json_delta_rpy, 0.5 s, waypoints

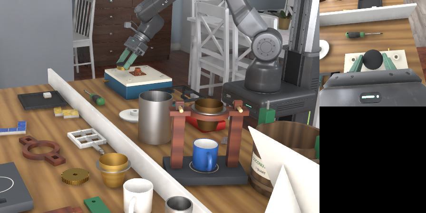R 515 -374 901, 63 0 -78, 0 -100 -1, 57. Base. Camera 1314 1323 1403, -47 -81 -34, -87 49 4

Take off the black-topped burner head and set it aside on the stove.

{"arm": {"position": {"x": 5.1, "y": 0.6, "z": -32.1}, "rotation": {"roll": -0.1, "pitch": -0.3, "yaw": -0.1}, "grip": 0.43}}
